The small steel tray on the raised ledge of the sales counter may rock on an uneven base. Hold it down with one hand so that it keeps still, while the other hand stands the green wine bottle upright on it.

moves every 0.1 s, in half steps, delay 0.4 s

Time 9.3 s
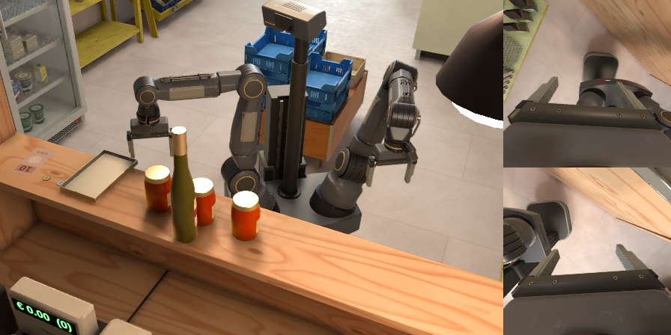C536 R428752611500600500402500483110e503695631 L608749579500600500402500482110e624700655

hold
R500494500 L501494501
R500480500e500482500 L500480500e500482500
R501464501e500464500 L500464500e500464500
R500450503e500454500 L500450500e500454500
R500446503e500456500 L501446501e500456500
R500452500e500458500 L500454503e500458500
R500458500e500458500 L500458503e500458500
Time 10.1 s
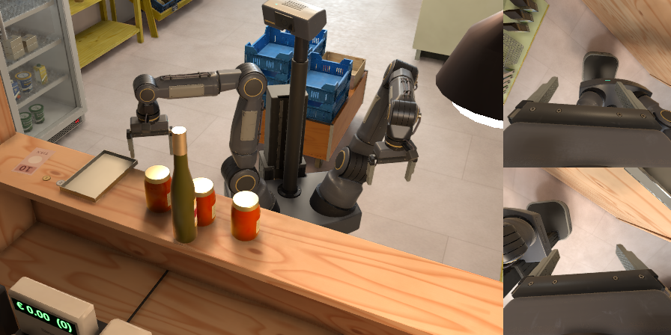C536 R428749610500600500402500483110e503694631 L608746579500600500402500482110e624699655

R500464500e500458500 L500462500e500458500
R500474500e500460500 L500472500e500460500
hold
hold
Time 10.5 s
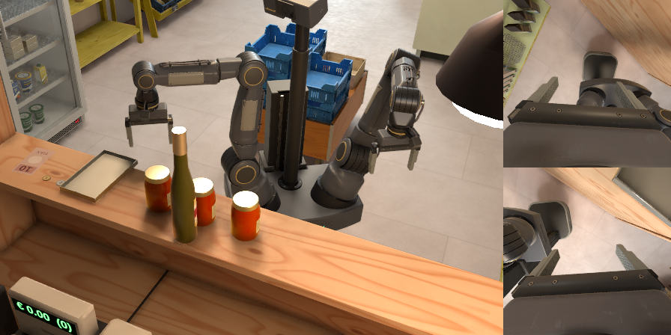C536 R428739611500600500402500483110e503685631 L608736579500600500402500482110e624690655

hold
hold
hold
R508490488494500500461 L490496501497504503460
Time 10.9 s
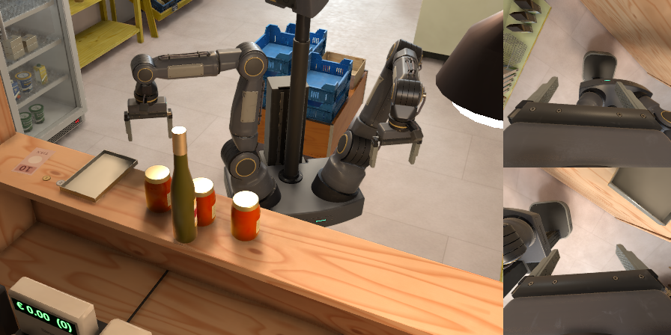C536 R428735610500600500402500483110e503677631 L608732579500600500402500482110e624682655

R515478469487500498500 L477490499491510505460
R526462443477500496500 L462484497487518509460
R534450422468500495500 L448478497484524512500
R542442410463500493500e511502512 L441476498480526513500
R543438405461500493500e512502510 L436474496478528515460
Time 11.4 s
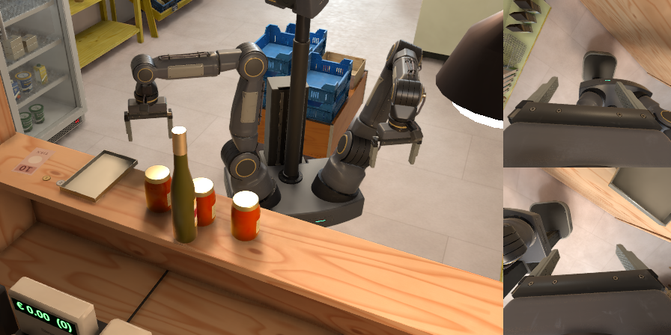C536 R428734610500600499402500483110e504678632 L607731579499600500402499483110e624683655

R545438404461502493500e511502512 L434472496478530515460
R545436401461502493500e508504514 L434472496480530516460
R543436403461500493500e504504513 L435472497480530516460
R543436405461500493500e504502513 L435472497478528515462
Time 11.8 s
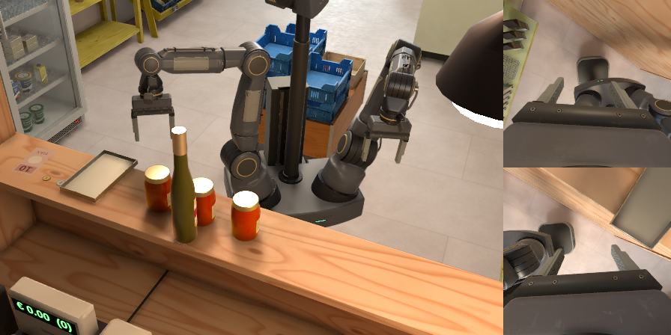C536 R435725595503598479401499483084e506678634 L597727578491599489400491499081e625684659

R543434405459500494500e505502512 L435472497478528515500
R543434405458500493500e504502510 L434472499478530518500
R542436404458500493500e500502508 L435472497478530518500
R541438402461502493500e495500507 L434470499478528515500
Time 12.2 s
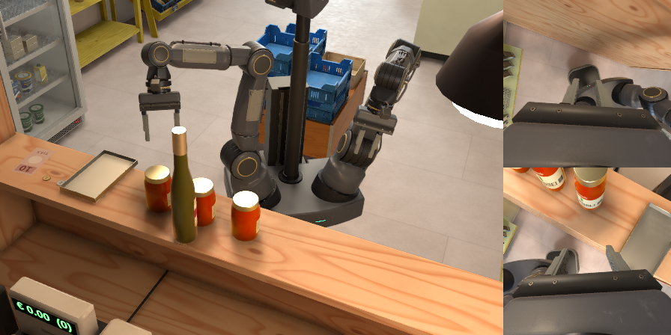C536 R444712574507588453401500484071e507679637 L584722577477595478404482522024e625685661

R536444401461502493500e493500504 L434470499478528515500
R532452399461500493500e487498501 L434472499480530516500
R528462398461500493500e479498498 L436472499480528516500
R525470400462502494500e473496495 L441474501481526515500
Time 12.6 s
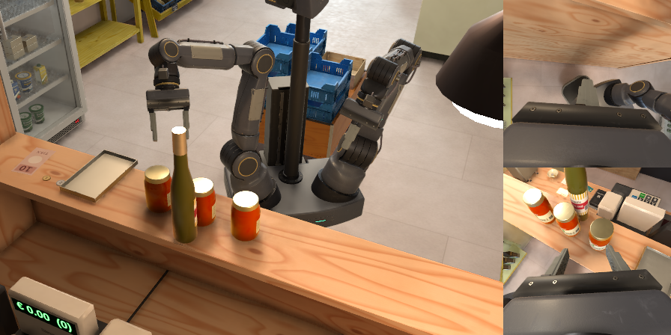C536 R453698554511571430401500484071e508679639 L570716577461587470414477545000e626685662

R516482423472502496500e473498495 L455480501485520511500
R508492447480502496500e478498493 L469486502490514507500
R502498473489500500500 L486492502493508504500
L496496501
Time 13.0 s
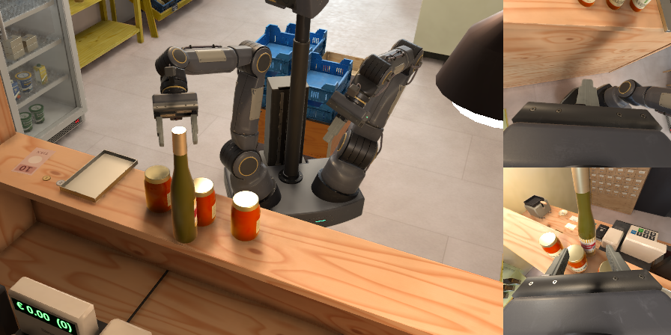C536 R461688533514549414401500484071e505679639 L556710576445577467428476565000e627685661

L500498503
hold
hold
hold
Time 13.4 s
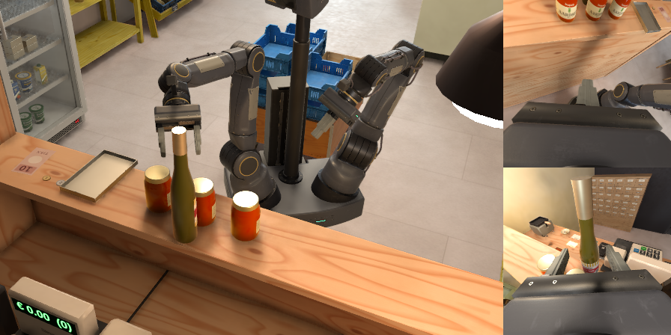C536 R463686521514535407401500485071e500678637 L549707576438571467437479574000e627685659

R500498489
R504498475
R506498454
R510498437
R508498427
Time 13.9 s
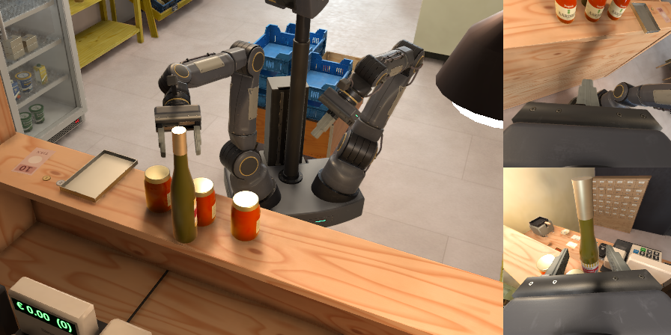C536 R463686521514534407401500484071e500678638 L549707576437571467437479575000e627685659

R508496430499500499460e455500457
R508496447499500499460
R505496468500502500460
R505496485
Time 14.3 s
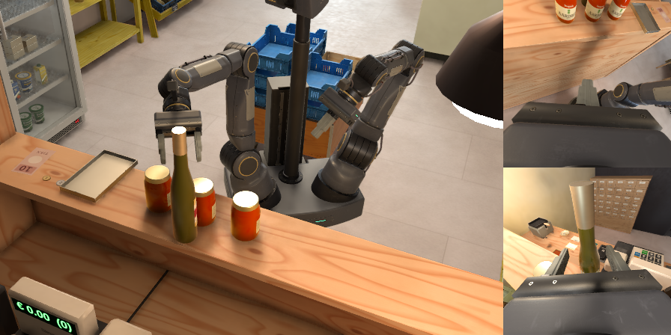C536 R464685512515535407401500484071e495678633 L549707576437571467437479575000e627685659

R502498496499500501460
R501498501500500500468
R500498503500500500500
hold
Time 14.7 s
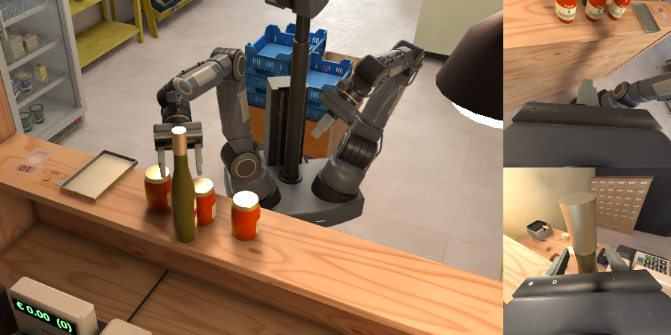C536 R466685500514535407401500485062e487678626 L549707576437571467437479575000e627685659

hold
hold
hold
R501498504
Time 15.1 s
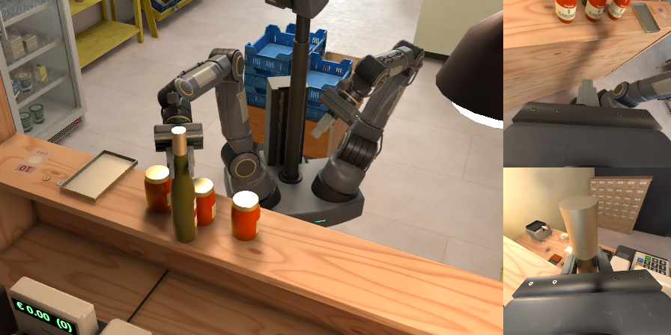C536 R466685499514535407401500485032e486678625 L549707576437571467437479575000e627685659

R500496506 L501498504
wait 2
R501496504
hold
R501494504
R501480504
R501462504
R501450504
R501448504
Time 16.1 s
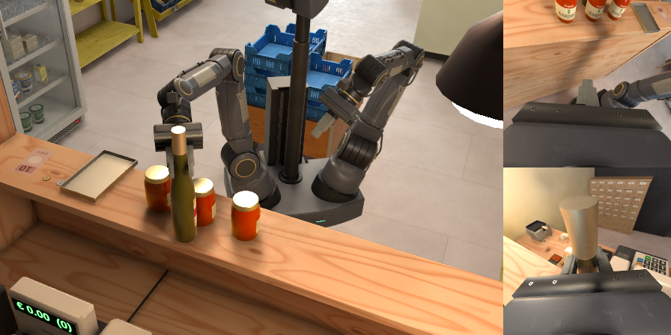C536 R466685499514534407401500485032e486678625 L549707576437571467437479575000e627685659

R501464504
hold
hold
hold
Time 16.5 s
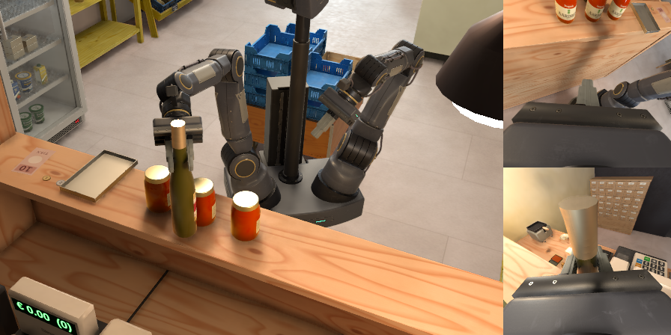C536 R466680499514535407401500485032e485678624 L549707576437571467437479575000e627685659

hold
hold
R503494506
hold
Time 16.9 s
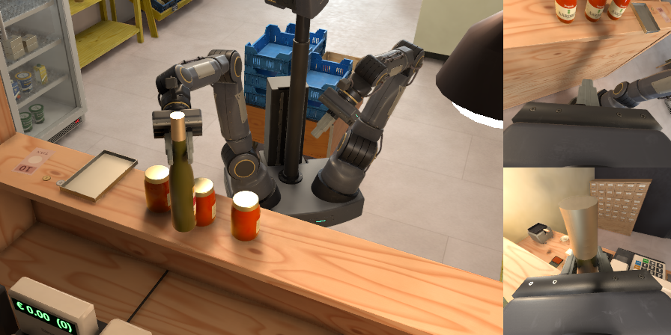C536 R466676499514534407401500485032e484678624 L549707576437571467437479575000e627685659

hold
R503496506
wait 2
R486496508500502500500 L483502505499502501500
R470496512500506500500 L460504504497504503500
R443496518500512500500 L429508503496506504500
R421496524500516500500e506498497 L407510502494510505500
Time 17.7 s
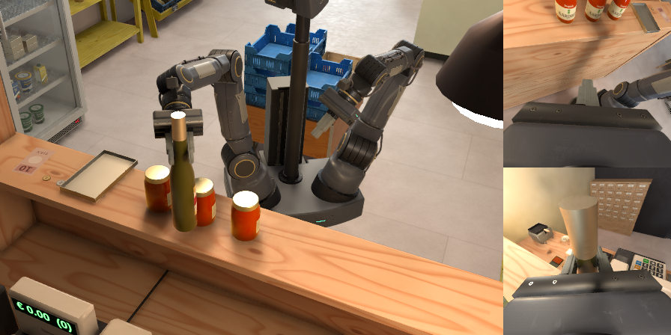C536 R466676499514534407401500485032e485678624 L549707576437571467437479575000e627685659

R401496529500518500500e502500496 L391512503491512505500
R393496531500522500500 L385510503490512507500
R391498538500522500500 L384510504490512507500
R396496547499522501500 L385510505491512508500
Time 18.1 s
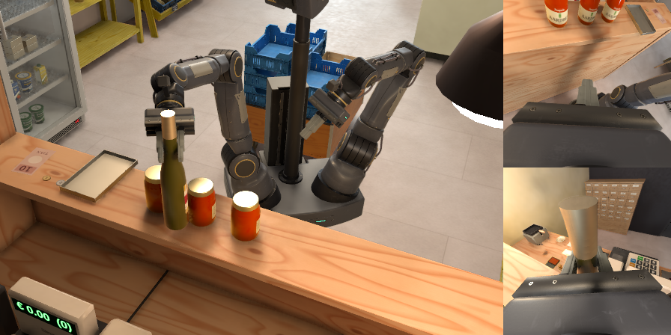C536 R458676501509534407400500491032e485678624 L538708576435569468440479577000e627684655

R410496564499522501500 L387510504491510508500
R423496579500524500500 L387510504490510507500
R434496591500524500500e542496504 L389510504490512507500
R434494597500524500500e541496503 L387510504491512508500
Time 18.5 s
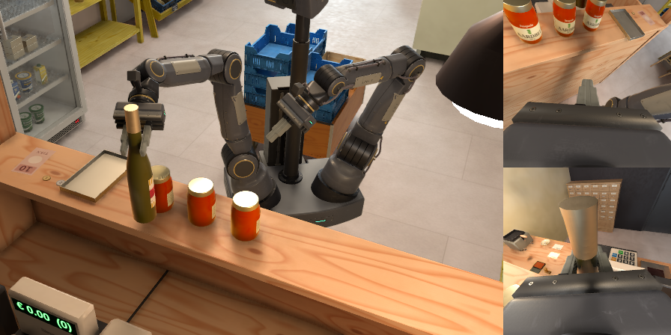C536 R435676508495535406400500505032e484678623 L514711576430565470448482583000e622681639

R435496595501522501500e531498501 L387510501491512508500
R437498594501522501500e521498502 L387510501490512507500
R437498597500522500500e517500501 L387512501490512507500
R438496595500522500500e510500499 L388510503491510508500
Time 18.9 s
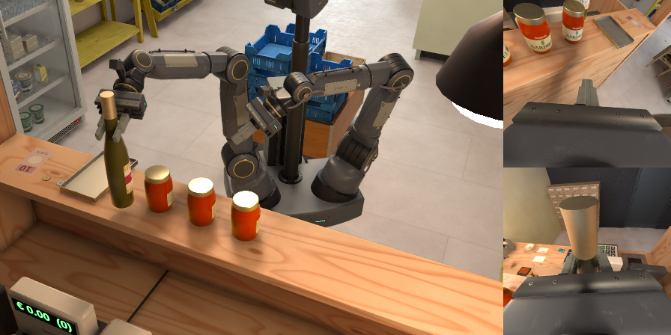C536 R419676524479534408402500522032e489678624 L490714577425559472456485588000e610680624

R446496588500520500500e504500496 L390510501491510508500
R452496580500518500500 L387510501490512507500
R464496558500514500500 L388510500490512507500
R476496539499508501500 L387512501491510508500
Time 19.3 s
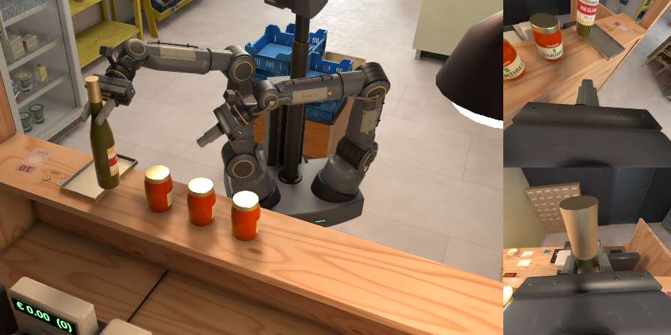C536 R405677543465535413407500537032e494677625 L466717577420555476464489593000e591683613

R491496519499504501500 L390514501491510508500
R501494510500502500500 L388516500490512507500
L391518500490512507500
R504494502 L400520500491510508500
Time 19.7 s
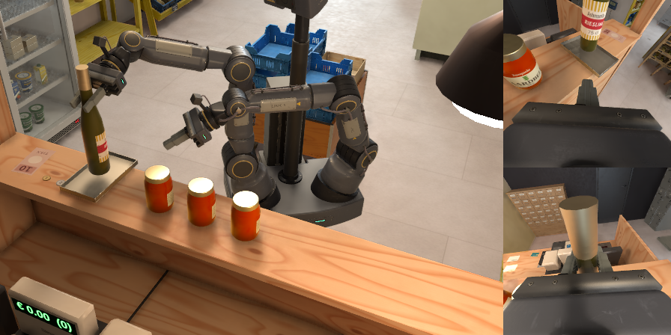C536 R395677557455535418412500548032e495677624 L442720577416550480472493596000e571690606

R503496503 L424520500493508507500
L450514500
L480504499497502503500
hold
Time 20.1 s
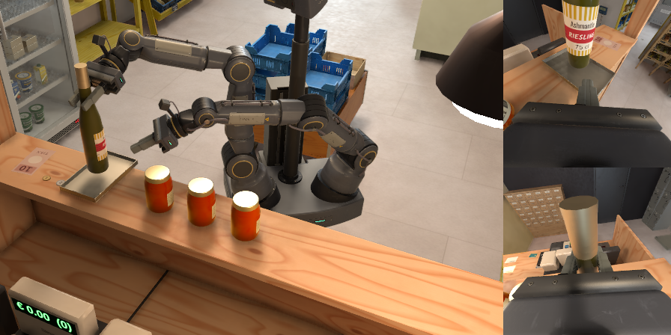C536 R394677559454534418413500549032e495677624 L418724577412545484481498598000e549704603

L504498502
hold
L503500503
R503496503 L497510503499500499500
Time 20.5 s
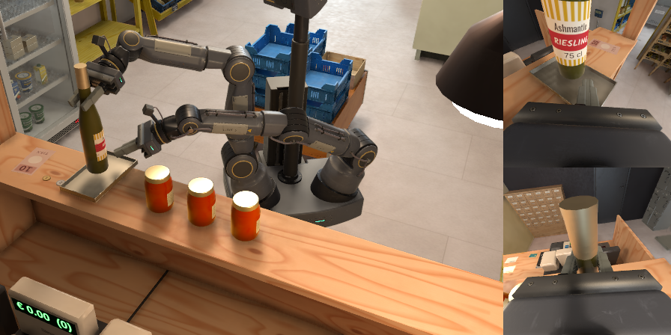C536 R394677559454534418413500549032e495677624 L408727577411542486484500599000e536716605

R501498504 L490522504500500497500
R500502503 L490538504
R498506504 L496542504
R500506503 L501534501
R498506504 L503518503
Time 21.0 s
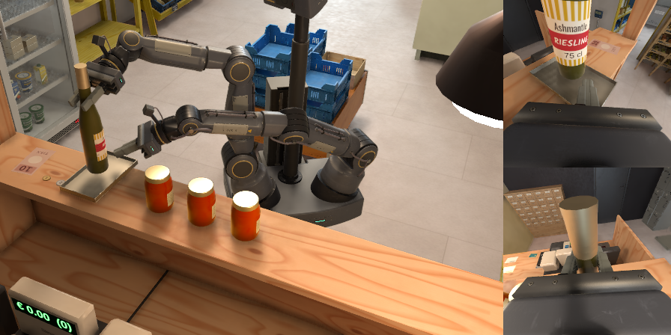C536 R394677559454534418413500549032e495677624 L408727577411542485484500599000e536716605

R498506504 L503510503
R498506504 L503510503
R500502503 L504508502
R501500504 L506512503500500497500
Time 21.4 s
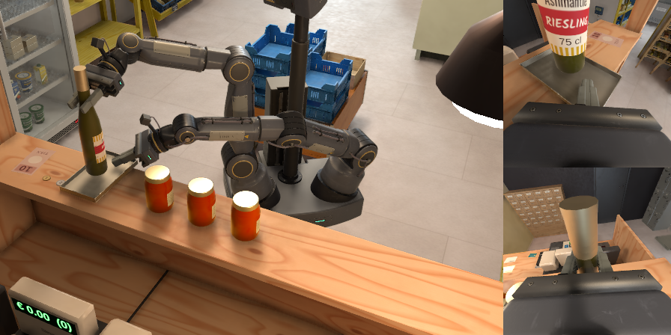C536 R393679559454534418413500549032e494677624 L406735577411543486484500599000e535719604

R501498504
hold
hold
hold
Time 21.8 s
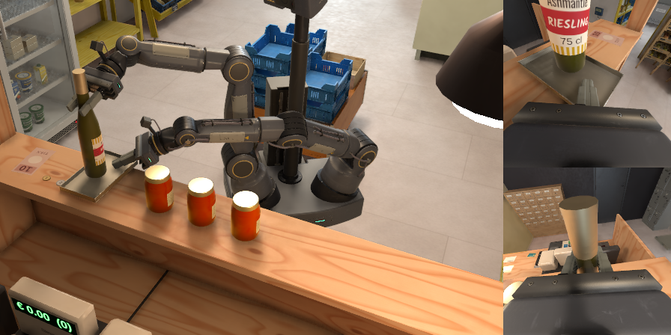C536 R392681559454534418413500549032e494677625 L406737577411543485484500599000e535719603

hold
hold
hold
R504494502
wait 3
R503502503
R503510503
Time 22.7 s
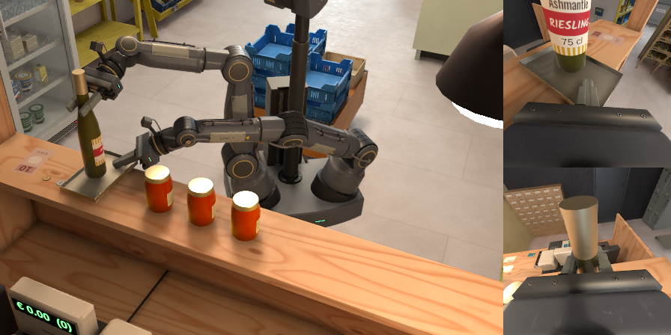C536 R392681559454534418413500549032e494677625 L406737577411543485484500599000e535718603

R503510503
R503508503
R504506504
R504506504
hold
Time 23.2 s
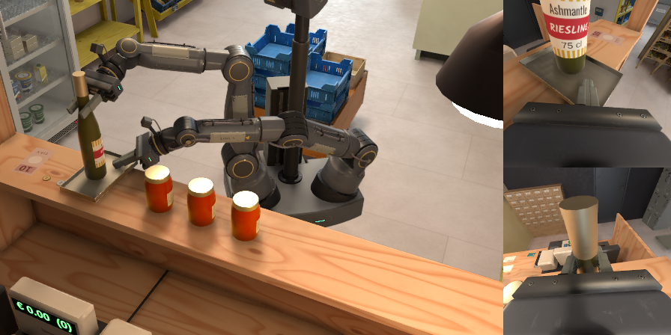C536 R392682559454534418413500549032e494677625 L406737577411543485484500599000e535718603

R501502501
hold
hold
R501502501500500500540
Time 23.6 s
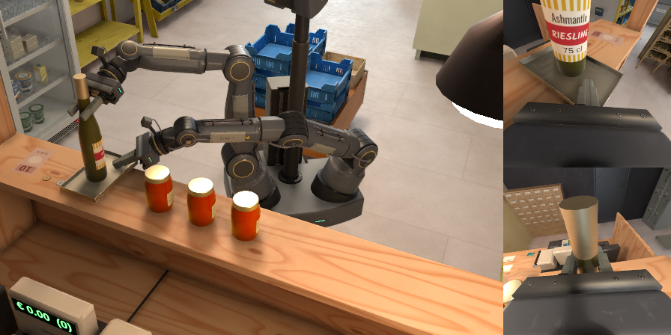C536 R392684559454534418413500549032e494677625 L406737577411543485484500599000e535718603

R501502501500500500540
R501502501500500500540
R501502501500500500540
R501502501500500500540
R503498503500500500533
R511496515
R519496532e521500499
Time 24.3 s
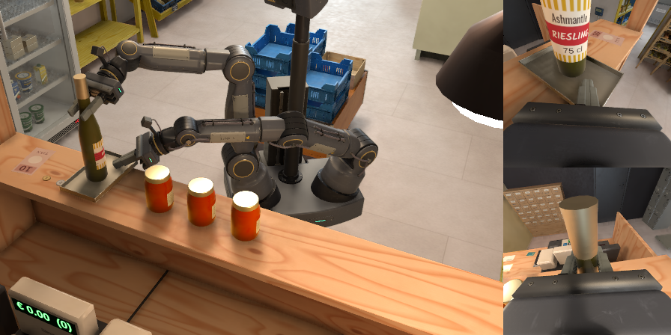C536 R392684559454534418413500549032e494677625 L407737577411543485484500599000e535719603

R533494556e537500501 L503512503
R544494577e545502507
R549492585e549502512
R546494582e543504512 L501510504500500497540
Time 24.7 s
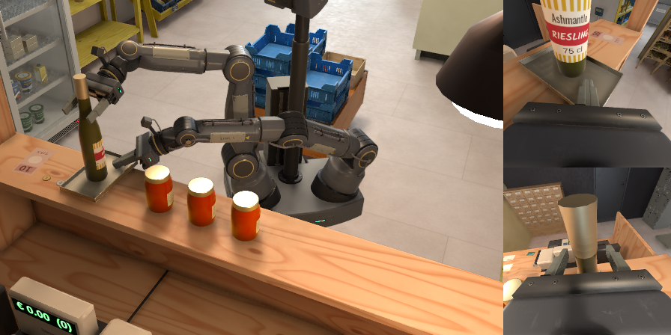C536 R392685560454535418413500549072e495677625 L406737577411543485484500599000e535719603

R536494565e531502510 L501498504500500497540
R525496545e520502506 L503482503500500497540
R515498522e507500502 L508460503501500499540
L520448504500500500540
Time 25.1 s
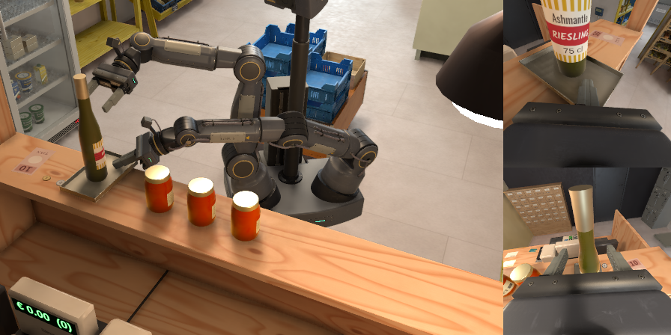C536 R400684574454534418413500549075e504678627 L407737577411543485484500599000e535719603

L539452507500500500540
L559464511500500500527
L577472513
L582478514
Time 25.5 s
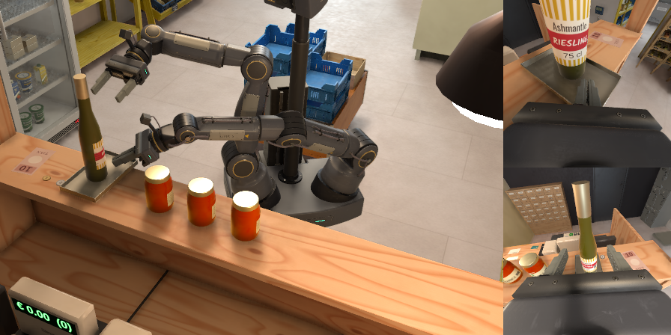C536 R406683584454535418413500549075e510678628 L407733577411544485484500599009e535718604

L566482512
L542490510
L521496505
hold
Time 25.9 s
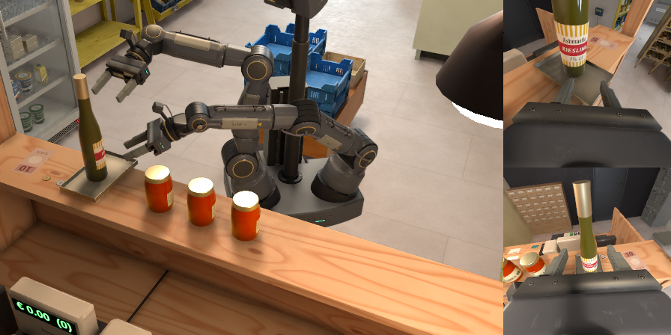C536 R406683584454535418413500549075e510678628 L417725579411544485484500599050e547706603

hold
R503498503
hold
hold
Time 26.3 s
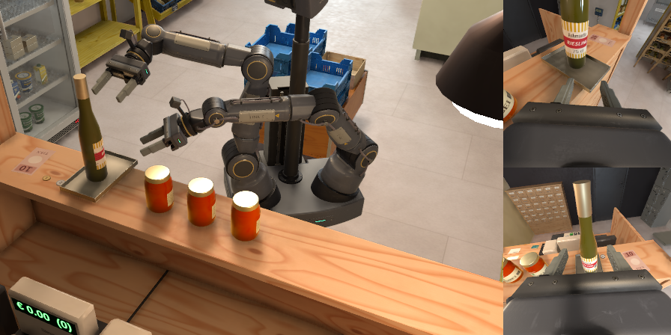C536 R406683584454535418413500549075e509678628 L427723581411544485484500599050e557698603

L504498502
hold
hold
hold
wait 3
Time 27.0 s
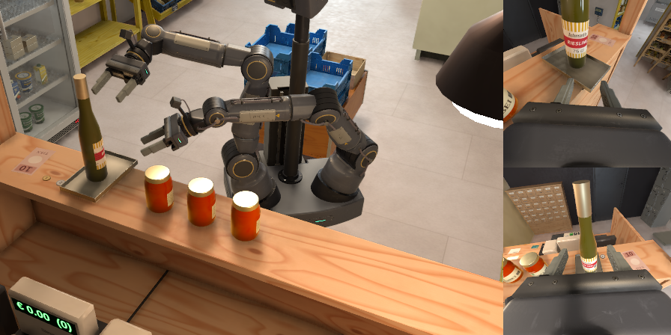C536 R406683584454535418413500549075e509678628 L428723581411544485484500599050e557698603

hold
hold
hold
hold
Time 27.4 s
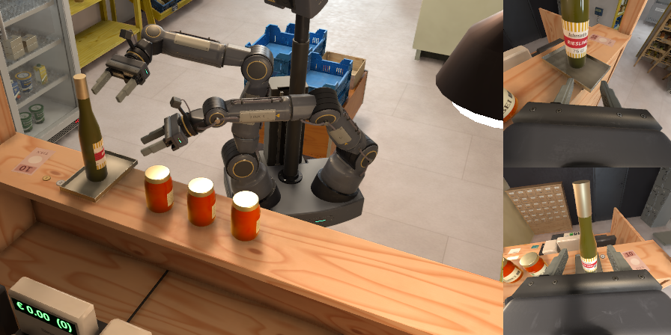C536 R406683584454535418413500549075e509678628 L428723581411544485484500599050e557698603

hold
hold
hold
hold
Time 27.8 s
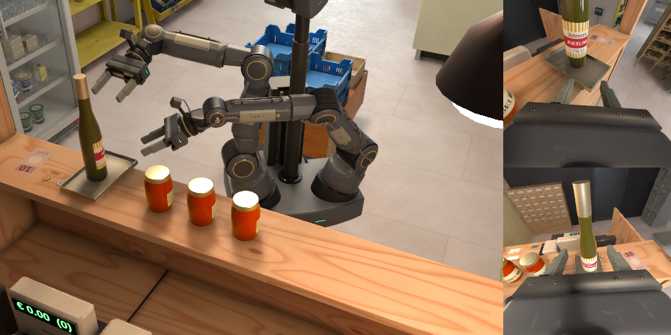C536 R406683584454535418413500549075e509678628 L428723581411544485484500599050e557698603

done
